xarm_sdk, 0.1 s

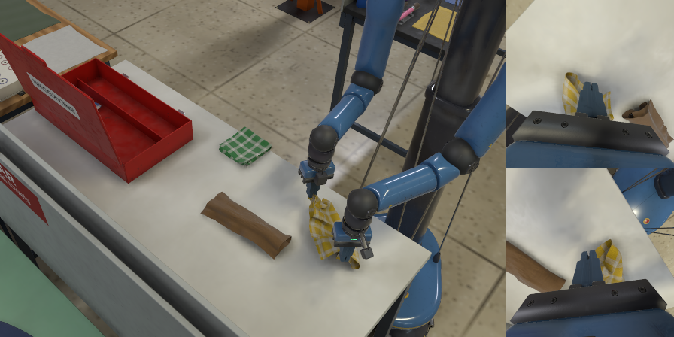R 406 -153 74, 4 -3 -100, -86 51 -5, 3. L 526 59 74, 3 -3 -100, 72 -69 5, 2. Base. Camera 1347 427 1305, -52 -46 -72, -68 73 3
right.set_servo_cartesian([405.6, -152.6, 73.8, -177.1, -0.1, -120.6])
right.set_gripper_position(23)
left.set_servo_cartesian([526.1, 59.3, 73.8, 177.4, -0.1, 45.9])
left.set_gripper_position(14)
base.move(0.0, 0.0, 0.0)

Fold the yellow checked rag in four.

right.set_servo_cartesian([405.8, -149.4, 87.3, -176.3, -0.2, -119.1])
right.set_gripper_position(0)
left.set_servo_cartesian([520.6, 66.0, 86.9, 176.5, -0.1, 48.7])
left.set_gripper_position(12)
base.move(0.1, 0.0, 0.0)
